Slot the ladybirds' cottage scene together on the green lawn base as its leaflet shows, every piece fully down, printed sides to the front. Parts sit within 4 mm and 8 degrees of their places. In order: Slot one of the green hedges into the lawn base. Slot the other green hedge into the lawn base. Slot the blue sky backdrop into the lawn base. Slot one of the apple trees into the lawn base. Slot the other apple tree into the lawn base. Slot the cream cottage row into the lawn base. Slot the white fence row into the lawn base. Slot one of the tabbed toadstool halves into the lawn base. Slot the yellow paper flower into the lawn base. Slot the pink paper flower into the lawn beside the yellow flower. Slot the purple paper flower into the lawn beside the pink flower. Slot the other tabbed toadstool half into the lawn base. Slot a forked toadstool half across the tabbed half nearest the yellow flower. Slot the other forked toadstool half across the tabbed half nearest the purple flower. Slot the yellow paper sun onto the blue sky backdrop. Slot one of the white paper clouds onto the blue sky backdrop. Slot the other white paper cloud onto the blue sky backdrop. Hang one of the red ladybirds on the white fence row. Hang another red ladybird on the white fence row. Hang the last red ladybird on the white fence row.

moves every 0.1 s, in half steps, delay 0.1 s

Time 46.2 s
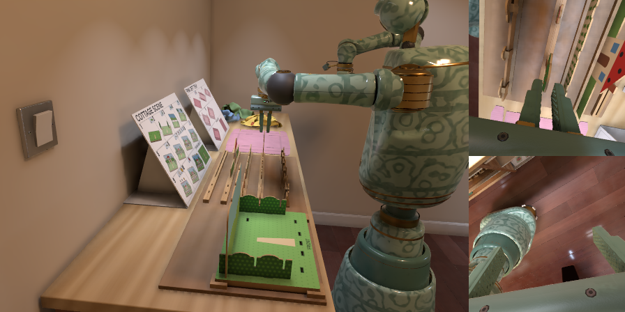C518 R621552631502600499539500592110e690481638 L530573556500600499401500510014e535522484

L500524500
L500530500
L501526498
L501516498
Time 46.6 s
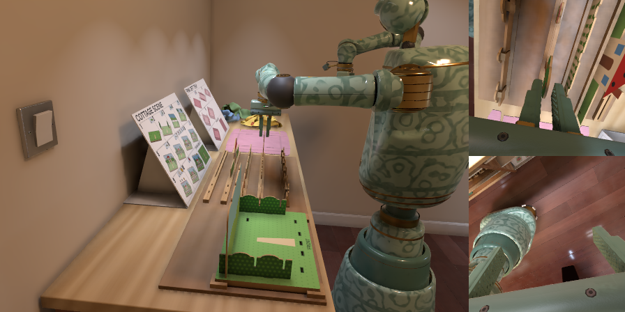C518 R621552631502600499539500592110e690481638 L530578556499600499401499510014e535525485

hold
L500500500
hold
hold
L501500498500500500486
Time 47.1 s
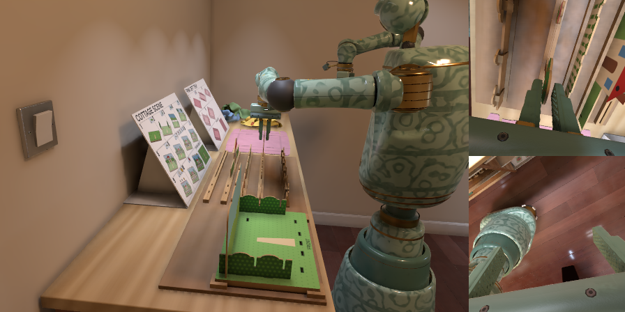C518 R621552631502600499539500592110e690481638 L530580556499600499401499510014e535526485

hold
hold
L500500500
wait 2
L500486500
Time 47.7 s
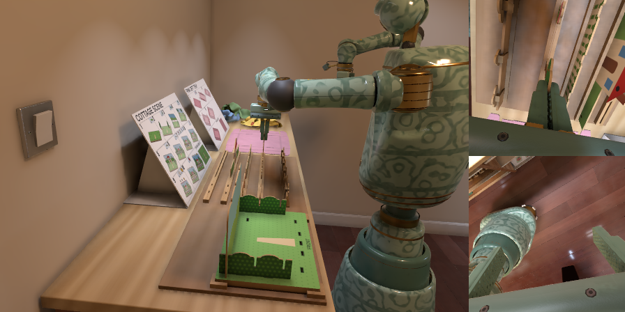C518 R621552631502600499539500592110e690481638 L530580556499600499401500510002e535526485

L500470500
L502450501
L502434496
L501430483
